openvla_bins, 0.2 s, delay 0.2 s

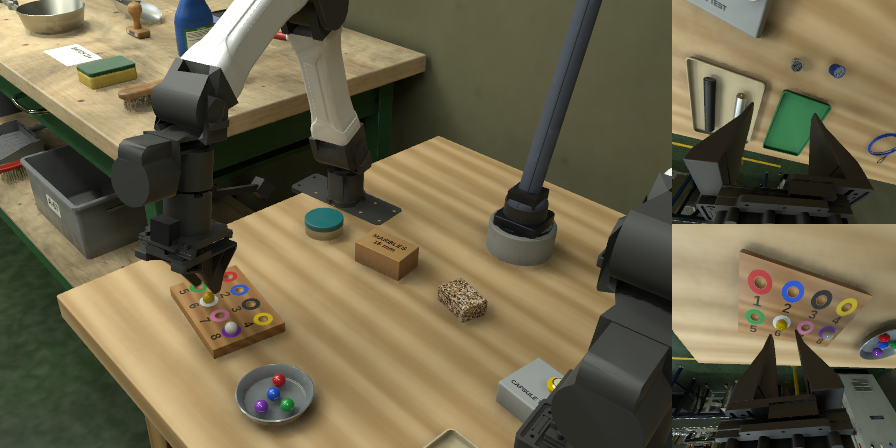R -169 76 914, -10 92 37, 87 27 -42, 29. L 244 204 593, 0 83 56, 76 36 -54, 75. Camera 599, 0 -85 -53

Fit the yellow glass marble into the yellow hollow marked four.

128 130 129 129 128 128 97 128 128 128 128 128 128 255
